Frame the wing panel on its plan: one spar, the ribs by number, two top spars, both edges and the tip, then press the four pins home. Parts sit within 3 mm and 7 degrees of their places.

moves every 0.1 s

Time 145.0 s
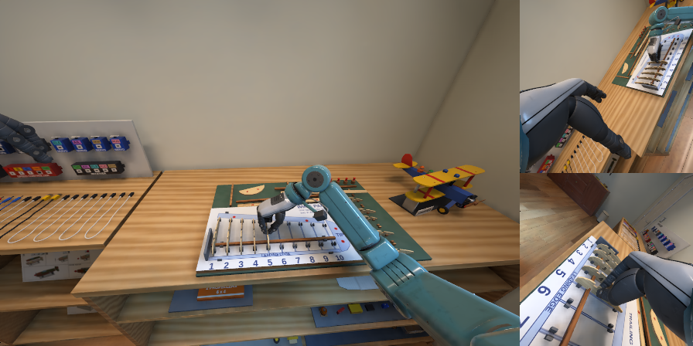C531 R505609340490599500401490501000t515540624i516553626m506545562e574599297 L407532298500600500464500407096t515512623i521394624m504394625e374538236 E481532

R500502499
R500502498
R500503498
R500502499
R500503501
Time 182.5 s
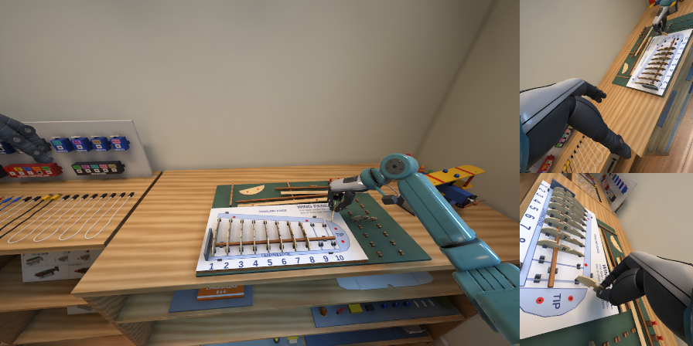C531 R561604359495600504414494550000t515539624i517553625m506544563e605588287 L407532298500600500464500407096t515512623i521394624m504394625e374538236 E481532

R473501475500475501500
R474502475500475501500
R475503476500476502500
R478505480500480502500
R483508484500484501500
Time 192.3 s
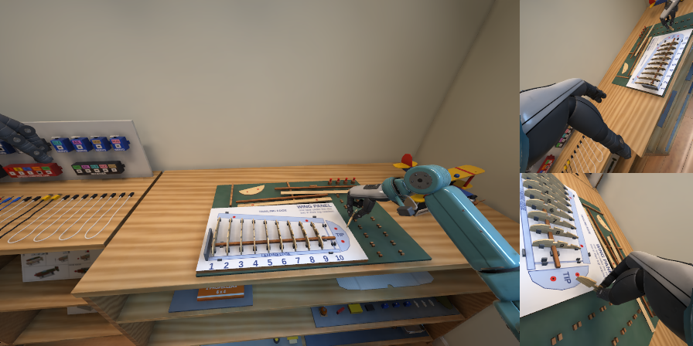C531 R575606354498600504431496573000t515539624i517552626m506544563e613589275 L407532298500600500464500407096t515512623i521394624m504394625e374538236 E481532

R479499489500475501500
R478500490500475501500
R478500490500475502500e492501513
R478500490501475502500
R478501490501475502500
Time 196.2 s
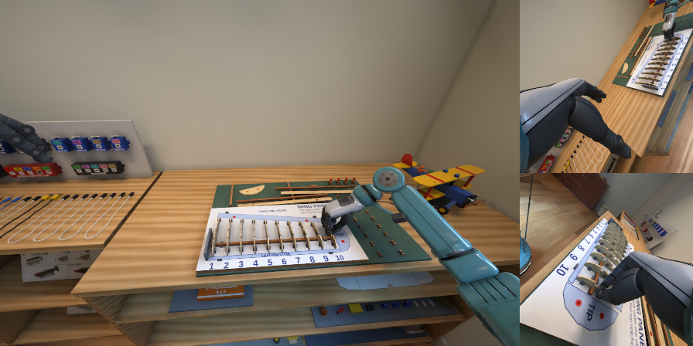C531 R555613344492600501400492505000t515537625i517553626m506545563e606591283 L407532298500600500464500407096t515512623i521394624m504394625e374538236 E481532

Rt501498500i500504500
Rt500494500i499509499m500499504
Ri498511498m500498507
Rt500497500i498510498m500498507
Ri499504500m500498504
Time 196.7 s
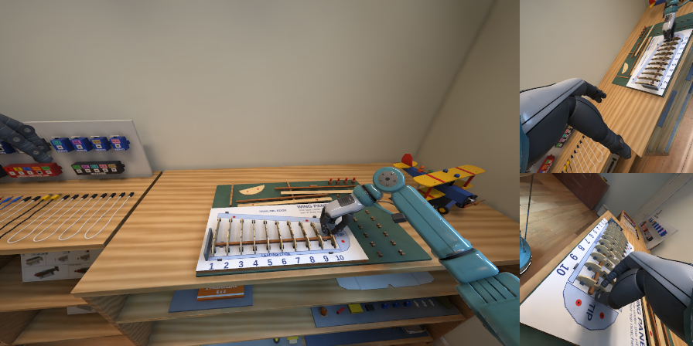C531 R555613344492600501400492505006t515532625i516562624m506543569e606591283 L407532298500600500464500407096t515512623i521394624m504394625e374538236 E481532

Rt500501500i500500501m500499503
Ri500498501m500500502
Ri500498500m500500502
Rm500500502
Rm500501502
R500496500t500497500i500503500
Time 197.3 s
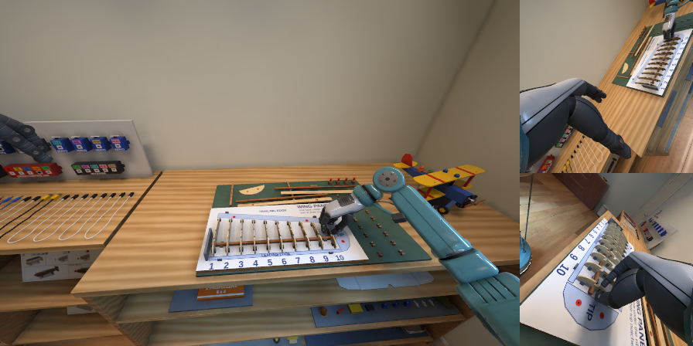C531 R555613344492600501400492505005t515532625i516561625m507543573e606591283 L407532298500600500464500407096t515512623i521394624m504394625e374538236 E481532

R500488500
R500483500
R500482500
R500483506500504500500
R500487516499511499500
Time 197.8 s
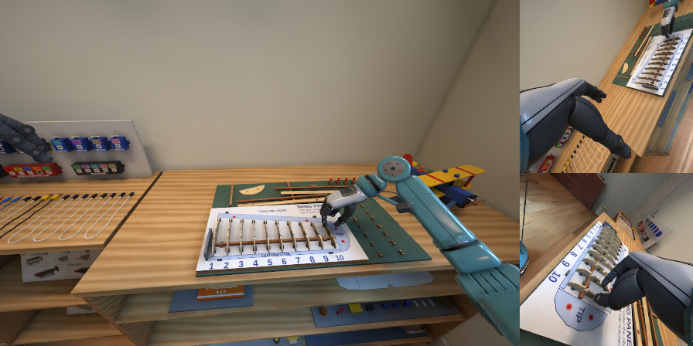C531 R555605346492600502401492510009t515529625i516564625m507544574e606588286 L407532298500600500464500407096t515512623i521394624m504394625e374538236 E481532

R499492526499517499500
R499495534500522499500
R499498538500525499500
R500499540500526499500
R500501540500525499500
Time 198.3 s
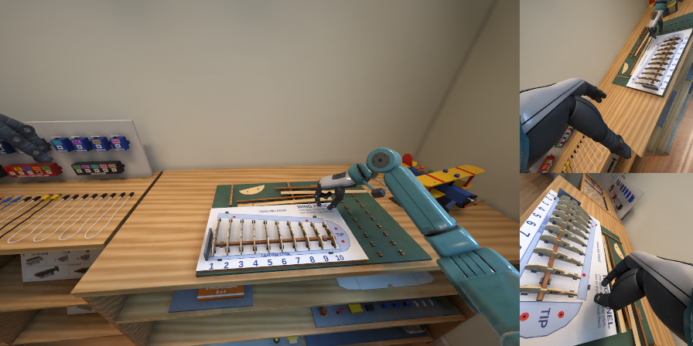C531 R555603365495600502413495550009t515529625i516564625m507544574e601586293 L407532298500600500464500407096t515512623i521394624m504394625e374538236 E481532

R499502540500525498500
R499502540500526498500
R499503540500526499500
R500504540500526499500
R500504540499526499500
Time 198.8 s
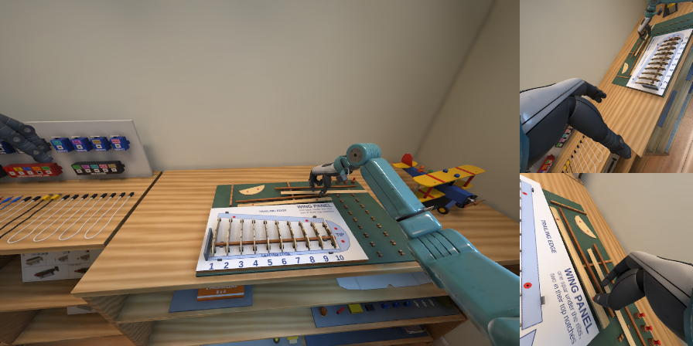C531 R555604386499600502446498584009t515529625i516564625m507544574e591584302 L407532298500600500464500407096t515512623i521394624m504394625e374538236 E481532

R499505540499525499500
R499507540500525499500
R500508537500524499500
R500508531500520499500
R499508524500516499500
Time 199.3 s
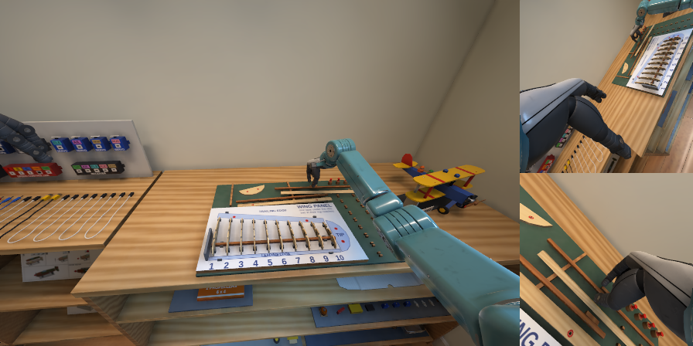C531 R554608405500600500484500599009t515529625i516564625m507544574e576577312 L407532298500600500464500407096t515512623i521394624m504394625e374538236 E481532

R499510518500512499500
R500511511500508499500
R500510505
R500506502
hold
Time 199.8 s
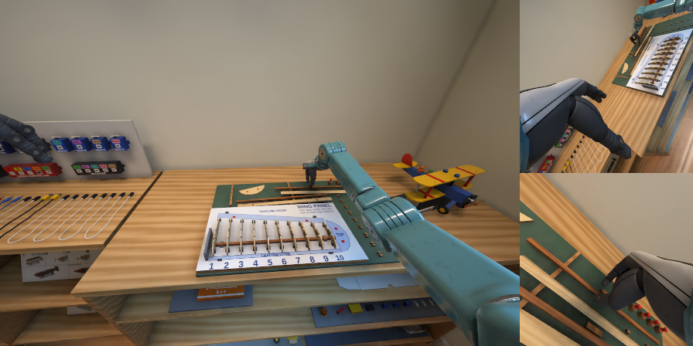C531 R554612409500600500494500600009t515529625i516564625m507544574e570574315 L407532298500600500464500407096t515512623i521394624m504394625e374538236 E481532

R500501500
hold
hold
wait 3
R502509500500500501500t500506500i500495500
R503517499501500502500
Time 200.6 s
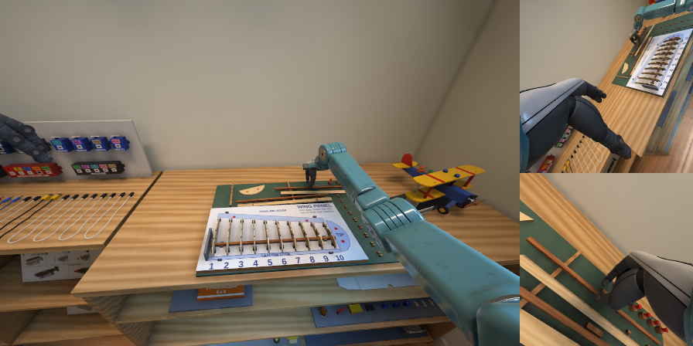C531 R555613409500600500493500600008t515530625i516563626m507544574e570575315 L407532298500600500464500407096t515512623i521394624m504394625e374538236 E481532

R502514499t500506500i500495500
Rt500506500i500494500
R500500500t500505500i501495500
Rt500505500i501494500
Rt501503499i501496499
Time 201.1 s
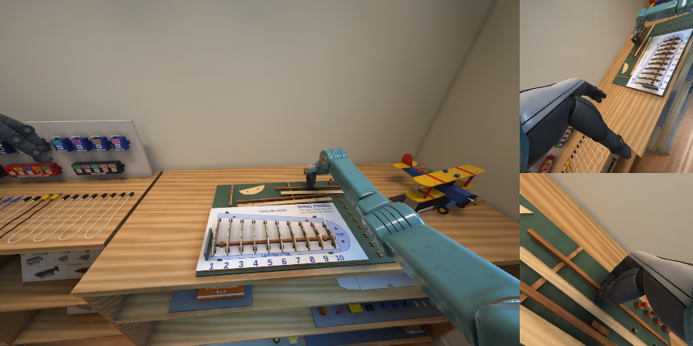C531 R555617409499600501493499600000t515537625i516557626m507544574e571577314 L407532298500600500464500407096t515512623i521394624m504394625e374538236 E481532

Rt501508497i501491497m500500498
Rt501513494i502487494m500500497
Rt501514494i502487494m500500497
Rt501515495i502486495m500500497
Rm500500497
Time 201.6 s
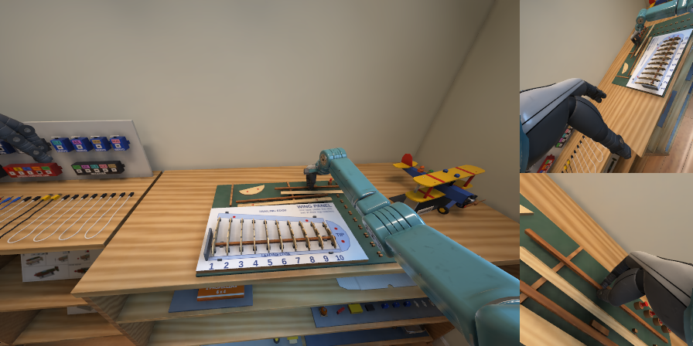C531 R555617409499600501493499600000t515538624i516556625m507544571e571577314 L407532298500600500464500407096t515512623i521394624m504394625e374538236 E481532

R500499500m500500497
R500493500m500500497
R500486500
R500482500i503485494m500500497
R498482498
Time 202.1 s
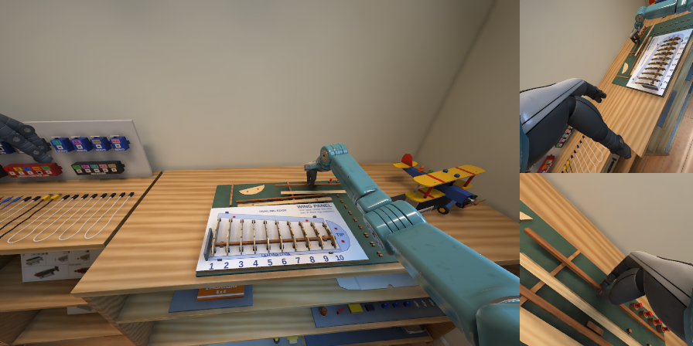C531 R555612409499600501493499600000t515539624i516556626m507544566e571575314 L407532298500600500464500407096t515512623i521394624m504394625e374538236 E481532

R490482489
R479482476500500499500t502514495m500501498
R469485464
R463488456499501499500
R460491452499501499500
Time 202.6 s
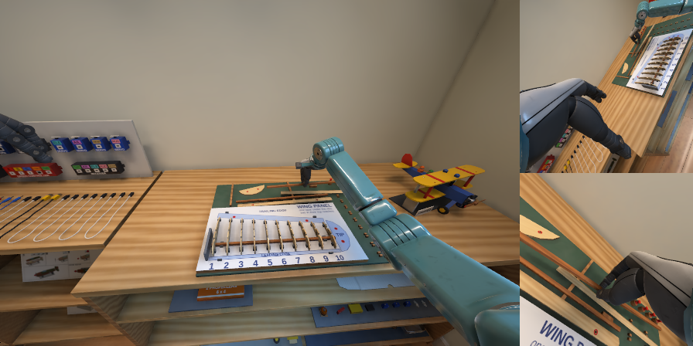C531 R543603394500600501494499600000t515538624i517556626m507545564e575583310 L407532298500600500464500407096t515512623i521394624m504394625e374538236 E481532

R459492451499501499500
R459493451499501499500
R458494451499501499500
R458496451499501499500
R458497451499501499500t503514495m500500499
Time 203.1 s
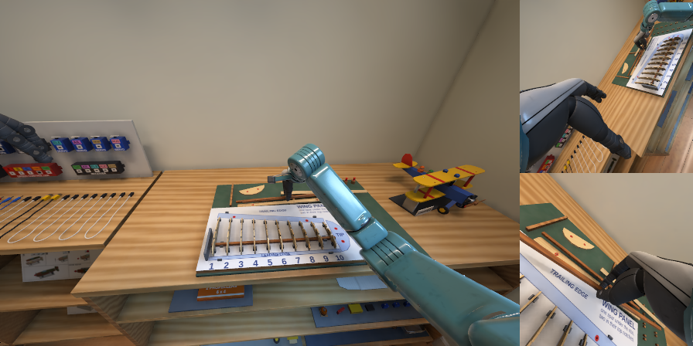C531 R521600368502600502496499600000t515538624i517556626m507545564e569592305 L407532298500600500464500407096t515512623i521394624m504394625e374538236 E481532

R459499451
R460500453499500499500e476505498
R465503461499500499500e491491507
R474508470499501499500e504481513
R488513484e508488508
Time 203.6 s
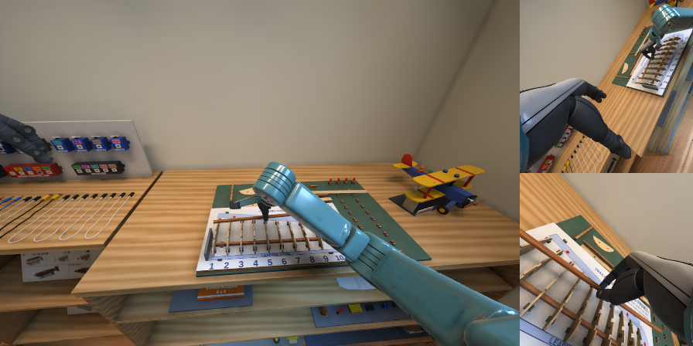C531 R503601346504600501497499600000t515538624i517555626m507545563e562591307 L407532298500600500464500407096t515512623i521394624m504394625e374538236 E481532

R496513495e506499501
R499508500
R500503500
Rt504514495i501486495
hold
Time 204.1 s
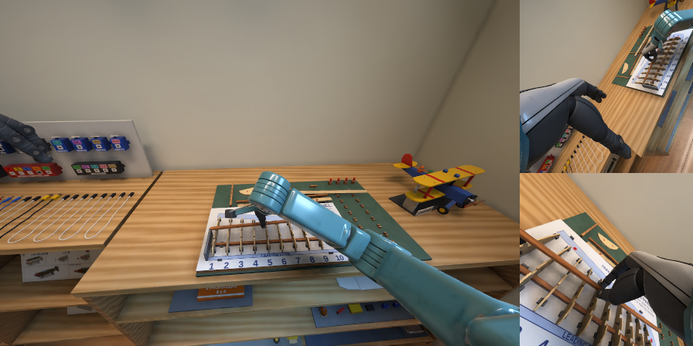C531 R502605345504600500498500600000t515538624i517556626m507545563e564591307 L407532298500600500464500407096t515512623i521394624m504394625e374538236 E481532

hold
hold
hold
R500506500
R500512500500501501500
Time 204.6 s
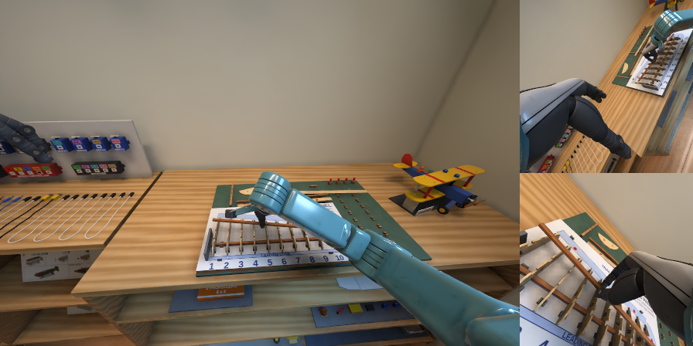C531 R502606345504600500498500600000t517538624i516556626m507545563e564591306 L407532298500600500464500407096t515512623i521394624m504394625e374538236 E481532

R500512500
R500508500t501514495
R500505500
R500503500
R500502499
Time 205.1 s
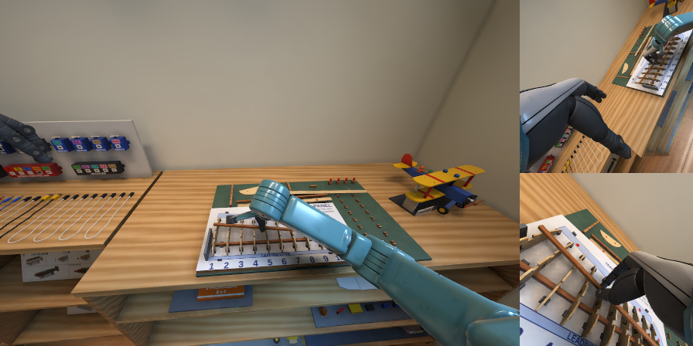C531 R502609345503600500499500600000t517539624i516556626m507545563e565593305 L407532298500600500464500407096t515512623i521394624m504394625e374538236 E481532

R500502498
R500503498
R500503497
R500504498t500513496i503485494
R499506500
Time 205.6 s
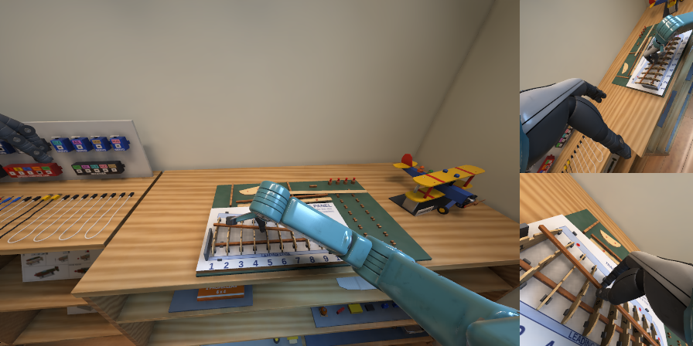C531 R502610344503600501499499600000t517539624i516557626m507545563e565594305 L407532298500600500464500407096t515512623i521394624m504394625e374538236 E481532

R499506500
R499507500
hold
hold
Rt500511496
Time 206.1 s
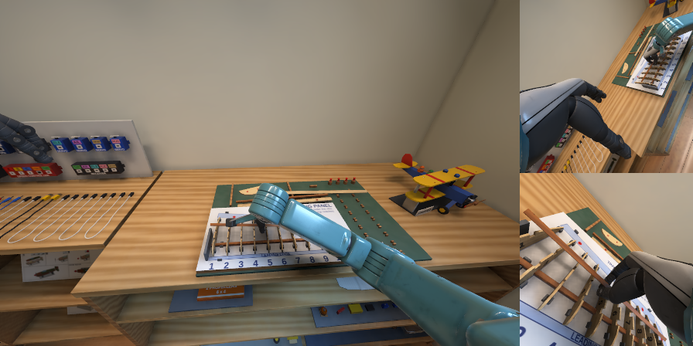C531 R501612344503600500499500600000t516542624i517552624m507545563e565594304 L407532298500600500464500407096t515512623i521394624m504394625e374538236 E481532

hold
hold
Ri501490496
Rt500506498i500495498m500500502
Rt500497500i499503500m500499504
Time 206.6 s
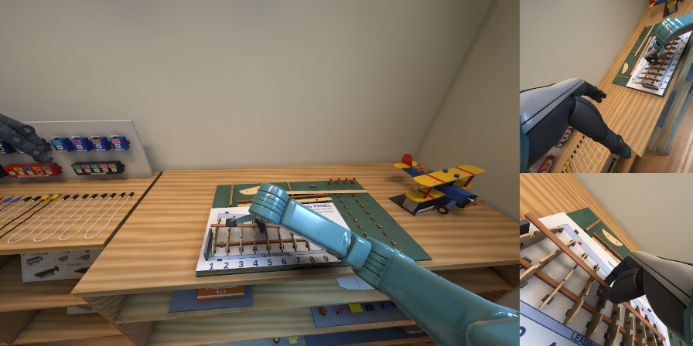C531 R501612344503600500498500600000t515542624i517552625m507545564e565594304 L407532298500600500464500407096t515512623i521394624m504394625e374538236 E481532

Rt500491501i499509501m500499509
Rt500491501i499509501m500499506
hold
Rm499500502
hold
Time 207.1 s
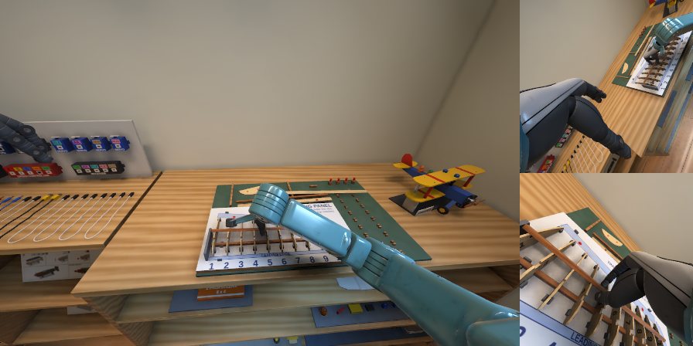C531 R501612344503600500498500600005t515533625i516561626m506544572e565594304 L407532298500600500464500407096t515512623i521394624m504394625e374538236 E481532

Rm500500502
Rm500500502
Rm500500502
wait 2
R500491500t500507500i501495500
R502483500
R516482501i500494500
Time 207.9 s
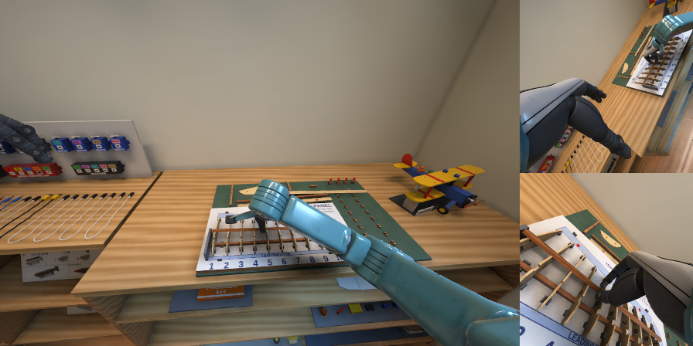C531 R502608344503600500498500600000t515537625i516559626m506544574e564593305 L407532298500600500464500407096t515512623i521394624m504394625e374538236 E481532

R533486502t500506500i500494500
R548491503t500505500i500494500
R557493505t500504499i501497499e553492488
R562496505t500508497i501493497m500500499
R561497504t500506498i501495498m500500497
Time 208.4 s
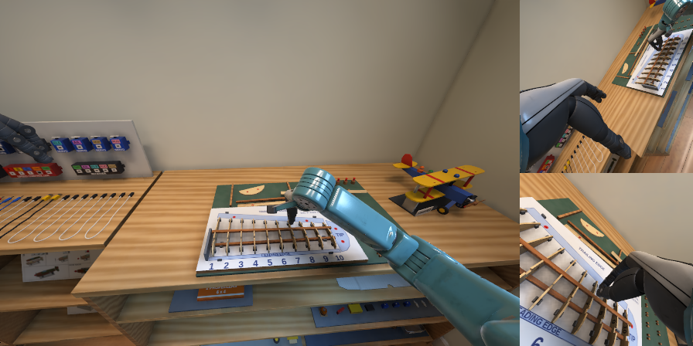C531 R527603346503600501498499600000t515542625i517553626m506544574e587590300 L407532298500600500464500407096t515512623i521394624m504394625e374538236 E481532

R553499503
R542501503m500500497
R532504503m500500497
R524506502
R514507501m500500498
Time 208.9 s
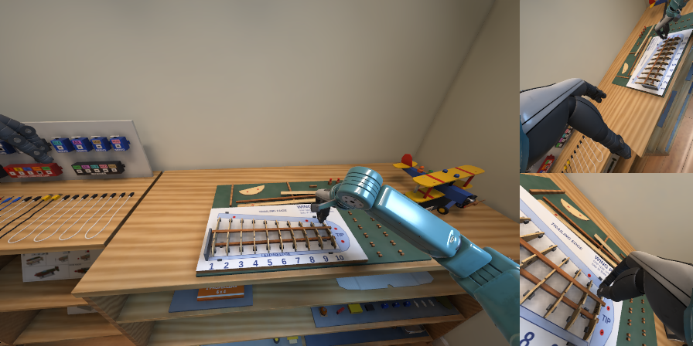C531 R548604348503600500498500600000t515543625i516554626m506544569e606584289 L407533298500600500464500407096t515512623i521394624m504394625e374538236 E481532

R505507501t500504498
R500505501i501496499
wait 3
Rt500504499
hold
hold
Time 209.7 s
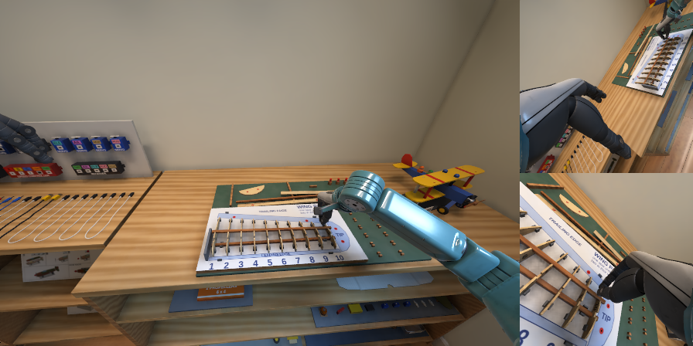C531 R549606348503600500498500600000t515542624i517553626m506544568e607584288 L407532298500600500464500407096t515512623i521394624m504394625e374538236 E481532

R500507499
R500513498501501501500
R501512498
R501507499
R500504500t500503499i500497499
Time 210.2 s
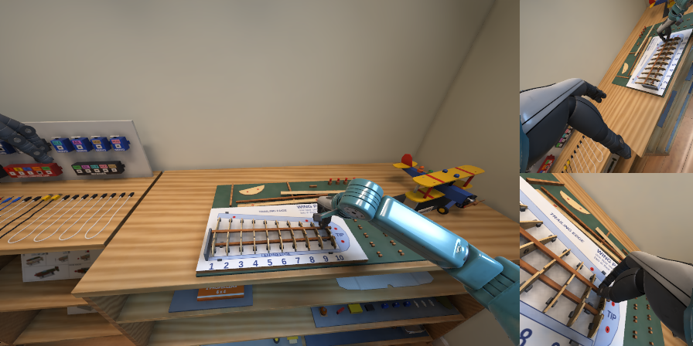C531 R549611347502600501499499600000t515542624i517554626m506544568e608585286 L407532298500600500464500407096t515512623i521394624m504394625e374538236 E481532

R500501500t500503498
R500491500t501505498i501495498
R500483500t501507498i501493498m500500498
R500486500
Rm500500497
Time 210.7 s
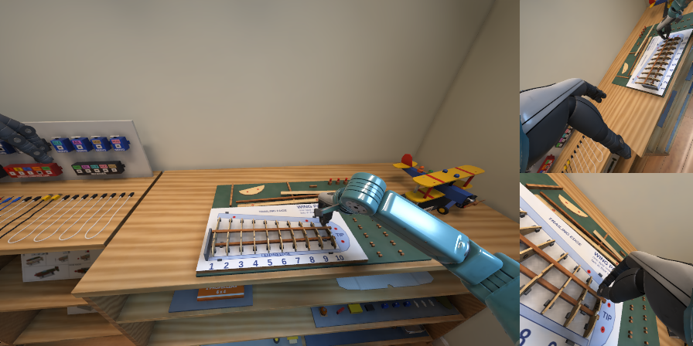C531 R549606347502600501499499600000t515542624i517553626m506544567e608584287 L407533298500600500464500407096t515512623i521394624m504394625e374538236 E481532

Rt500507498m500501498
hold
Rt501508498i501493497
Rt501508498
Rt500504499i500496499m500500501
Rt500504498m500499502
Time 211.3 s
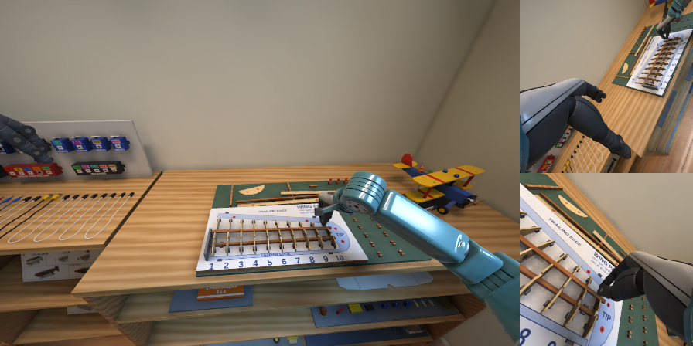C531 R549606347502600501499499600000t515543625i516554626m506545565e608584287 L407533298500600500464500407096t515512623i521394624m504394625e374538236 E481532

hold
Ri501496498m500500502
R499500502t501504498
R494500509t501500499i501500499m500500502
R488500518t500492500i499507500m500499505
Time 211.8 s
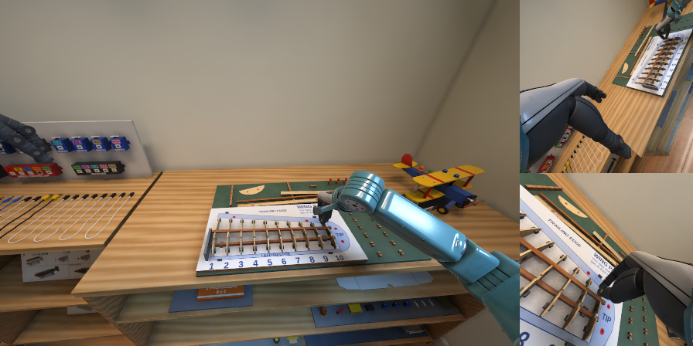C531 R548606349502600501499499600000t515542624i517554625m506544568e606585289 L407532298500600500464500407096t515512623i521394624m504394625e374538236 E481532

R482500526t500487500i499511500m500500506
R478500532m500500502
R473500540500499500500i499506500m500500502
R468500546m500500502
R466501549500498501500m500500502
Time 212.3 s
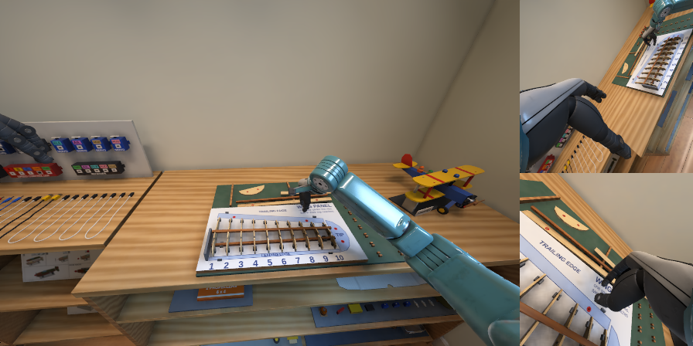C531 R536606368502600500498500600009t515530624i516564625m506544573e588587302 L407532298500600500464500407096t515512623i521394624m504394625e374538236 E481532

R467502548t500500501
R472504542501499501500
R477506534501499501500
R484509525t500501500
R488511517501499501500
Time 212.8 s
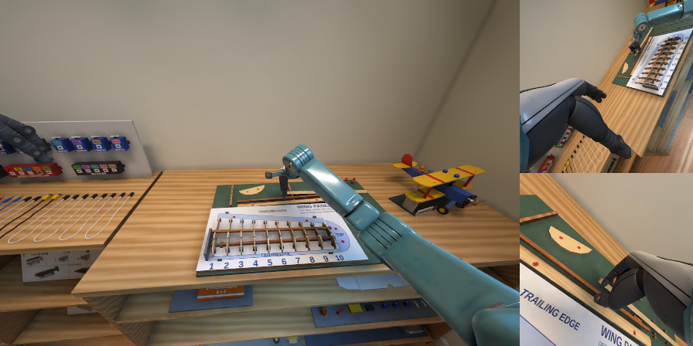C531 R522609388501600499496501600010t515529625i515564625m506544574e568582311 L407533298500600500464500407096t515512623i521394624m504394625e374538236 E481532

R494510509
R499508503
R500505500
hold
R500500500
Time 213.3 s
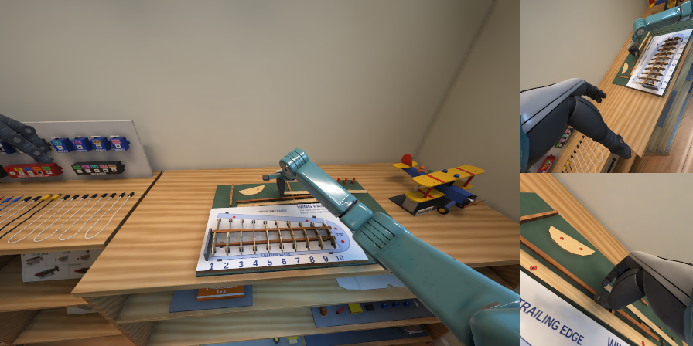C531 R520612390500600500496500600009t515530625i515564625m506544574e566583311 L407533298500600500464500407096t515512623i521394624m504394625e374538236 E481532

hold
hold
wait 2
R501507500t500505500i500496500
R502513499500501501500e505504497
R502510499t500505500
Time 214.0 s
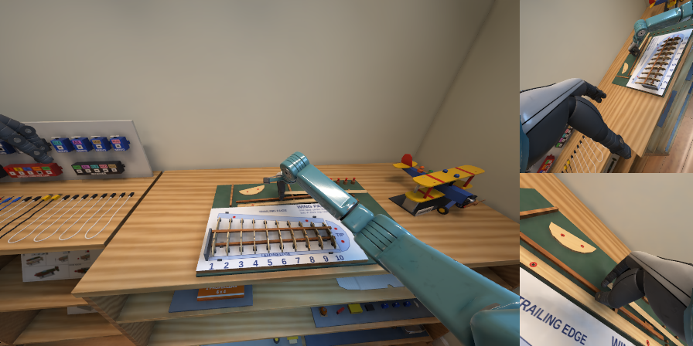C531 R521615390500600500496500600004t515534625i515561626m506544574e567584311 L407533298500600500464500407096t515512623i521394624m504394625e374538236 E481532

R501504499501500500500t500505500i500496500
R500500500t500505500i500496500
Rt500505500i501496500
R498500503t500505500i501496500
R496500505t500505500i501496500
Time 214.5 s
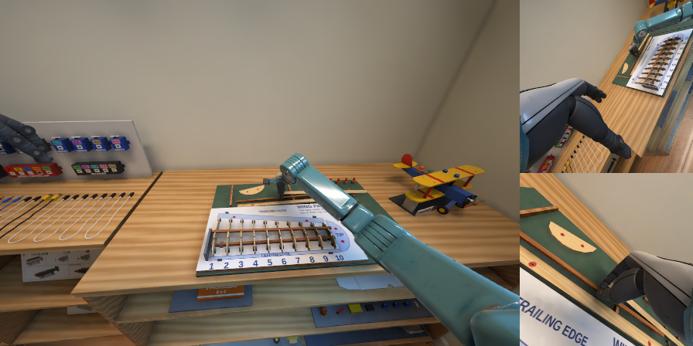C531 R520615391500600501496499600000t515540625i516557626m506544574e567584311 L407532298500600500464500407096t515512623i521394624m504394625e374538236 E481532

R494500507t500502499i500499499
R494500507t501506498i501496498m500500499
R497500505t501507497i501494497m500500497
hold
Rt500506498i500494499m500500497
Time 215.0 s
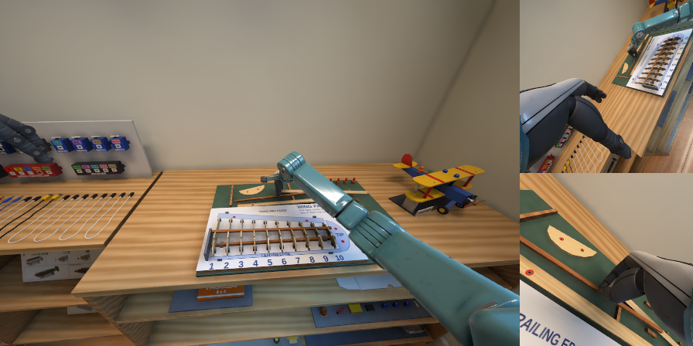C531 R519615393500600501496499600000t515543624i517554624m506544572e564582312 L407532298500600500464500407096t515512623i521394624m504394625e374538236 E481532

Rt501507498i501494498m500500497
R500501500i501493498m500500497
R500501500t501509497i501492497m500500497
Rm500500497
R500502500m500500497
Rm500500497
Rm500500497
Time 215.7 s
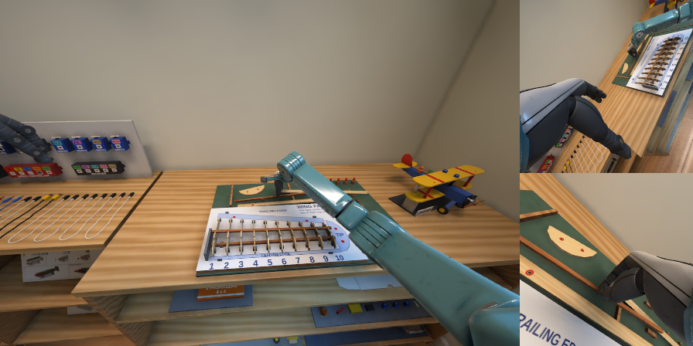C531 R518615393500600501496499600000t515543624i516553625m506544565e564582312 L407532298500600500464500407096t515512623i521394624m504394625e374538236 E481532

hold
Rm500501498
R500500500t501507497i501493497m500501500
R500498500t500499499i500500499m500499503
R501497501500498500500t500491500i499507500m500500506
R501496502500495500500t500488501i499510501m500499506
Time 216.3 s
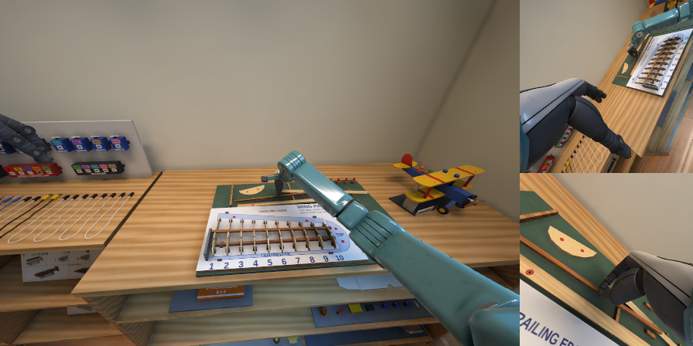C531 R519614393500600501494499600000t515539624i516556624m506544568e564582312 L407532298500600500464500407096t515512623i521394624m504394625e374538236 E481532

R501496502500495500500
R501498501500497500500m500500502
Rm500500502
Rm500500502
Rm500500502
Rm500500502
hold
Rm500500502
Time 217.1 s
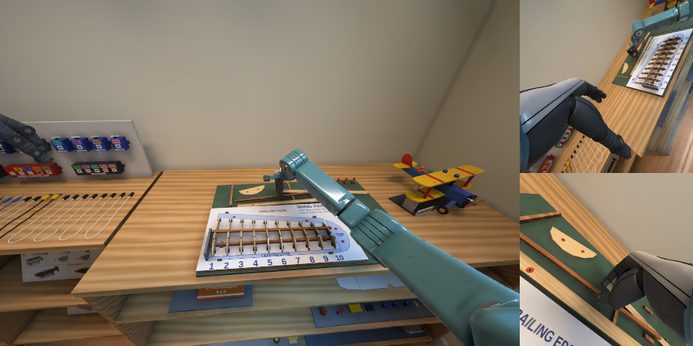C531 R519614394500600501490499600008t515530625i516563625m507544574e565581312 L407532298500600500464500407096t515512623i521394624m504394625e374538236 E481532

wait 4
R500499500
hold
hold
hold
R499507500t500506500i500495500
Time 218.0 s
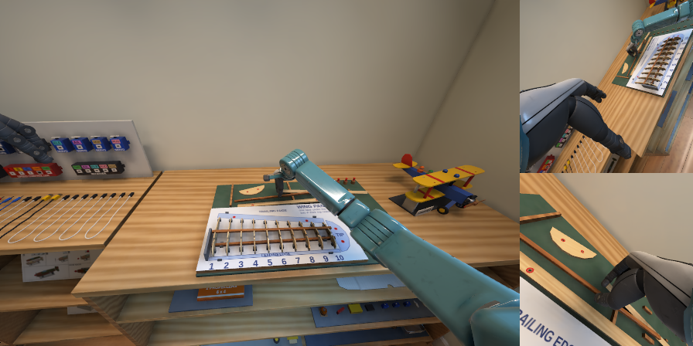C531 R519614394500600501490499600008t515530625i516563625m507544575e565581312 L407532298500600500464500407096t515512623i521394624m504394625e374538236 E481532

R499512500
R499510500t500506500i500495500
Rt500506500i501495500
Rt500505500i501495500
Rt500501500
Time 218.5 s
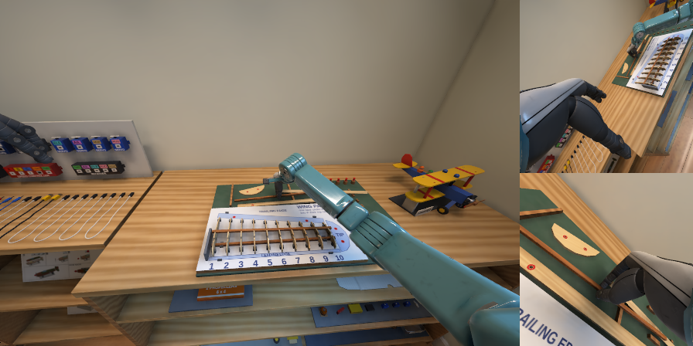C531 R519617394500600501490499600000t515537625i516557626m507544575e565583312 L407532298500600500464500407096t515512623i521394624m504394625e374538236 E481532

Rt500505498i500496498m500500499
Rt501509497i501492497m500500497
Rt501511496i501491496
Ri502490497m500500497
Rm500500497
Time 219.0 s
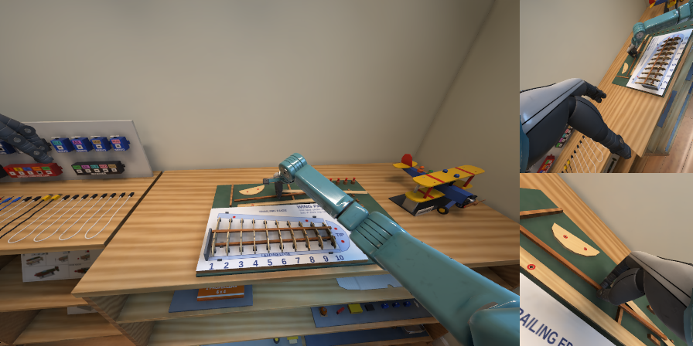C531 R519617394500600501490499600000t515539624i516557626m507544571e565583312 L407532298500600500464500407096t515512623i521394624m504394625e374538236 E481532

Rm500500497
R500498500m500500497
R500487500
R500476497m500500497
R497475484
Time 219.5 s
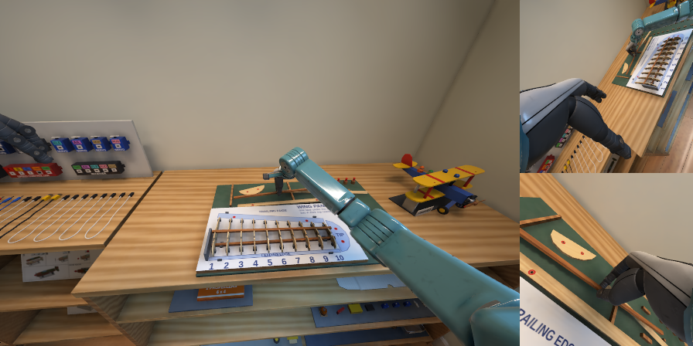C531 R518610392500600501490499600000t515539624i517557626m507544567e565581312 L407532298500600500464500407096t515512623i521394624m504394625e374538236 E481532

R495479468499501501500
R492484453499502501500m500500497
R491487443499502501500e518514489
R490489438499502502500e515513489
R490491436499503502500t502509497m500501498
